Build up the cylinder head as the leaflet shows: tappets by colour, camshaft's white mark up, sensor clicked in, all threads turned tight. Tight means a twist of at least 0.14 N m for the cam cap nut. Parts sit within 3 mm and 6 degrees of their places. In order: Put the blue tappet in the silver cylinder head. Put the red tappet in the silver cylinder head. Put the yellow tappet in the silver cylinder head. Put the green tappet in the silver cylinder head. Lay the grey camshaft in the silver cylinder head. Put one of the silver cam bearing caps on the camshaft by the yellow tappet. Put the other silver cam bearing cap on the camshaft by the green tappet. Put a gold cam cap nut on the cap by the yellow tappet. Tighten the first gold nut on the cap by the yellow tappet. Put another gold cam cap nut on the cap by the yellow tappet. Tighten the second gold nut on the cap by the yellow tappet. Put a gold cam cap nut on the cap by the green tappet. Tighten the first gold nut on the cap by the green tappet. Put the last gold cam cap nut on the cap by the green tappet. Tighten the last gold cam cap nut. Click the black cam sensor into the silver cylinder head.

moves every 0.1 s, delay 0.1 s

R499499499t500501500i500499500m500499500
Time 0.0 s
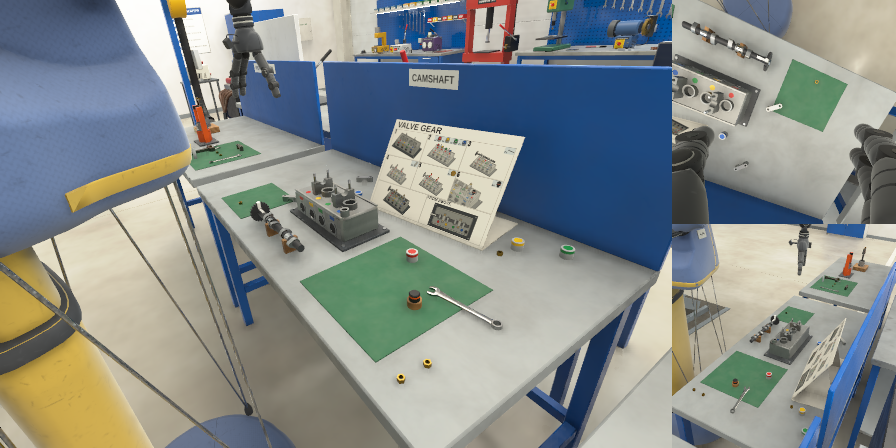C528 R426539552499600500422500562152t500408677i515590678m485590678e498417477

R501502499t500509500i500491500m500491500
R505506499500499500500t500512500i500488500m500488500
R514515498500497500500t500511499i500489499m500489499
R524523497500495500500t500508499i500490499m500490499
R534533497500493500500t500506500i500489500m500489500
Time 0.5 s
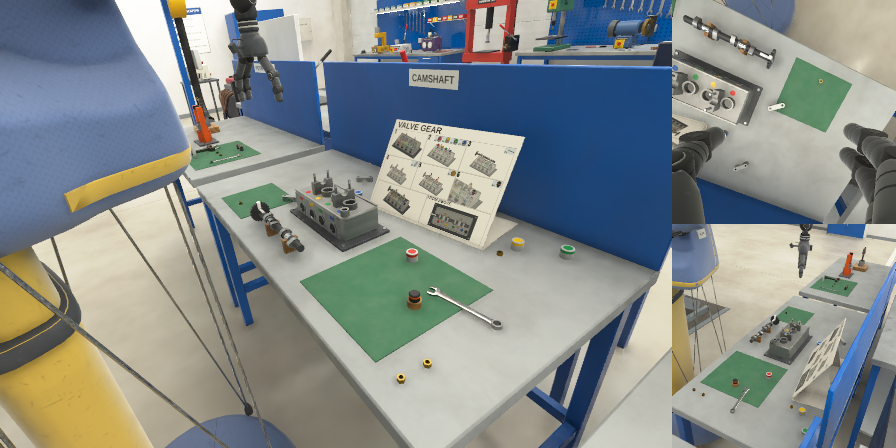C528 R432545551499600499419500559129t500423677i515575678m485575678e502421476

R542540496500490500500t500506500i500488500m500488500e522519492
R548542496501487499500t500506500i500488500m500488500
R550541497501485499500t500507500i500488500m500488500
R550541497500485500500t500508500i500488500m500488500
R551541497500484500500t500509500i500488500m500488500e520519490
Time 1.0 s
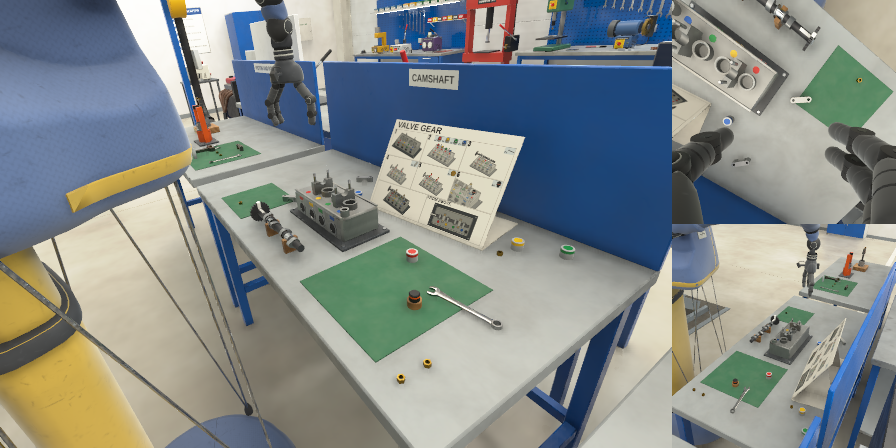C528 R455565550499600499409500541103t500432677i515558678m485558678e512429472

R552541496501484499500t500509500i500488500m500488500
R552540494501483499500t500509500i500488500m500488500
R550540493500484499500t500510500i500488500m500488500
R549542492500485499500t500510500i500488500m500488500e519531490
R545546493501486499500t500511500i500488500m500488500e521541489
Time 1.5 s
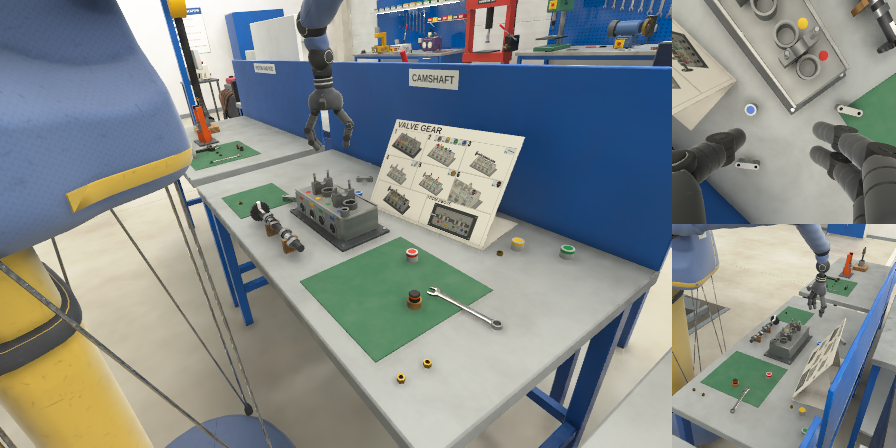C528 R482587548500600499401500512070t500446677i515540678m485540678e522439467

R539551493501487499500t500512500i500489500m500489500e517543491
R530551495501490499500t500512500i500495500m500495500e513551493
R517545497501493499500t500512500i500496500m500496500
R507535498500496499500t500512500
R501521500t500504499i500495499m500495499
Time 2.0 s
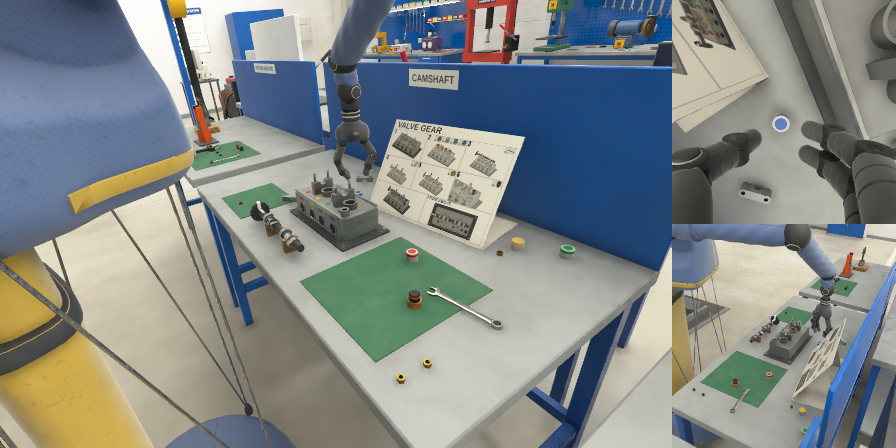C528 R500613546500600499400500493040t500465677i515528678m485528678e530461463

R498512500t500514495i500488496m500488496
Rt500505499i500497499m500497499
R498499499501500500500t500513497i500493498m500493498
Rt500496502i500507502m500507502
R499499500i500507502m500507502
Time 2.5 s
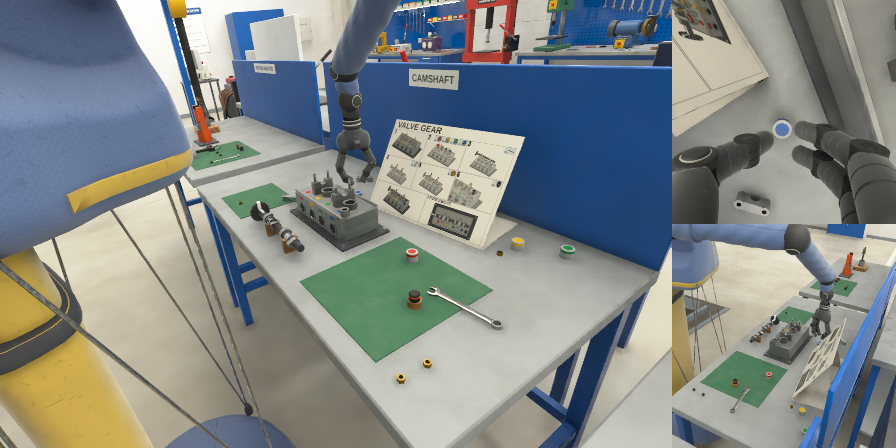C528 R500618546500600500400500492017t500479674i515519676m485519676e530466463

R500503501
R501509502t500497501
R501517502
R500524502i500500501m500500501
R499523501t500504500i500496500m500496500e496526502
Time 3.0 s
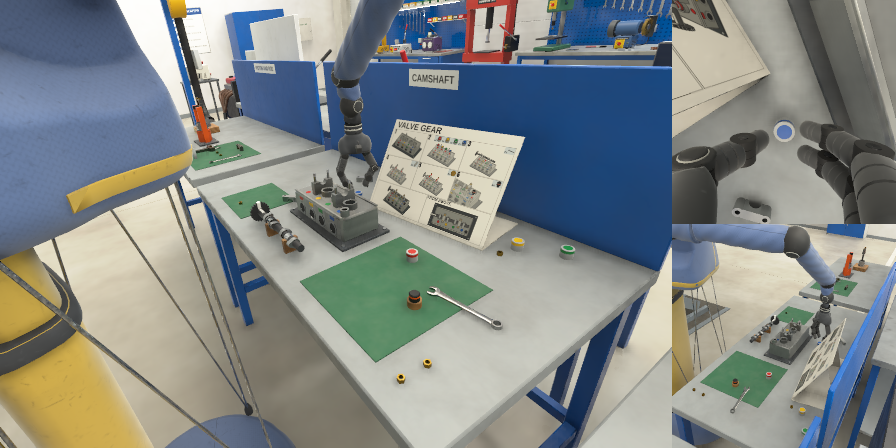C528 R500624547500600500400500492032t500472676i515527678m485527678e529469464

R499516501i500495500m500495500
R500508500t500504501i500494500m500494500
Rt500504500i500495500m500495500
Rt500505500i500495500m500495500
R498498500t500501500i500499500m500499500
Rt500510496i500493497m500493497
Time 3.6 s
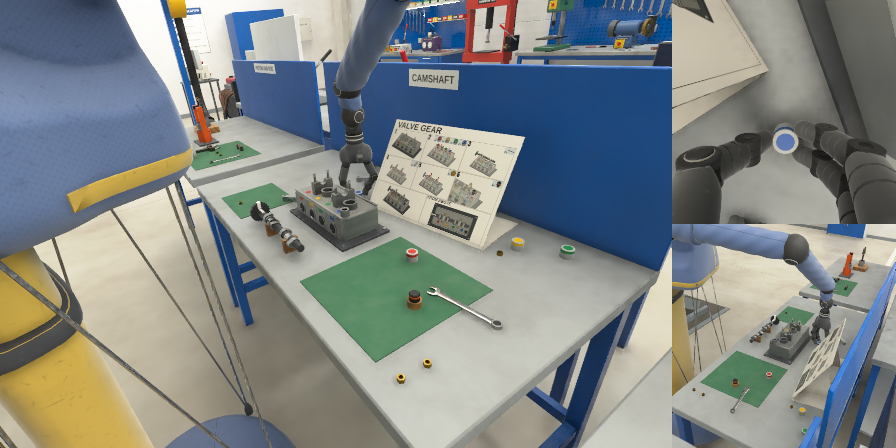C528 R501630547500600500400500492021t500476677i515521679m485521679e528477465

Rt500518492i500486494m500486494
Rt500523490i500482493m500483493
R498497500
Rm500483494
hold
